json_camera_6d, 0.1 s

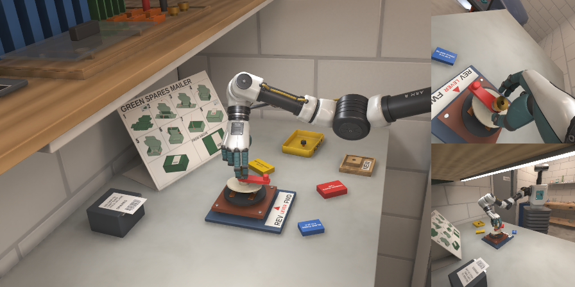R 79 73 1247, 8 89 45, -18 45 -87, 43, tips 15 18 125, 24 75 125, 6 76 125, -10 40 66, -21 39 60. Base. Camera 1620, -8 -89 -45
{"arm": {"position": [0.079, 0.073, 1.247], "rotation": [0.980, 0.014, -0.200, -0.184, 0.453, -0.872], "gripper": 0.043, "thumb": [0.015, 0.018, 0.125], "index": [0.024, 0.075, 0.125], "middle": [0.006, 0.076, 0.125], "ring": [-0.010, 0.040, 0.066], "little": [-0.021, 0.039, 0.060]}, "base": [0.000, 0.000, 0.000]}

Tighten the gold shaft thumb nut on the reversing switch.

{"arm": {"position": [0.079, 0.073, 1.247], "rotation": [0.980, 0.015, -0.199, -0.184, 0.452, -0.873], "gripper": 0.034, "thumb": [0.015, 0.023, 0.125], "index": [0.024, 0.071, 0.125], "middle": [0.006, 0.071, 0.125], "ring": [-0.010, 0.040, 0.065], "little": [-0.021, 0.039, 0.059]}, "base": [0.000, 0.000, 0.000]}
